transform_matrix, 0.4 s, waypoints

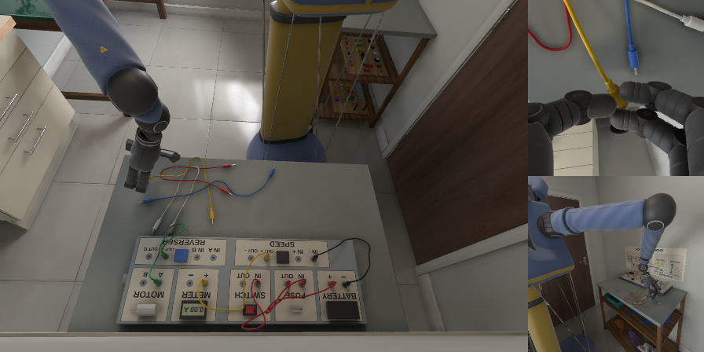R 504 -706 79, 4 -37 -93, 95 -27 15, 0, tips 0 -11 158, 15 12 160, -15 5 159. Base. Camera 961 -482 793, -49 17 -86, 21 97 8
matrix: 0.303 0.952 0.044 0.504 0.889 -0.266 -0.373 -0.706 -0.343 0.152 -0.927 0.079; gripper: 0.000; thumb: 0.000 -0.011 0.158; index: 0.015 0.012 0.160; middle: -0.015 0.005 0.159
base: 0.000 0.000 0.000

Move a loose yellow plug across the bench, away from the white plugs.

matrix: 0.648 0.752 -0.126 0.443 0.673 -0.641 -0.369 -0.735 -0.358 0.154 -0.921 0.056; thumb: 0.000 -0.004 0.154; index: 0.015 0.000 0.152; middle: -0.015 0.006 0.159
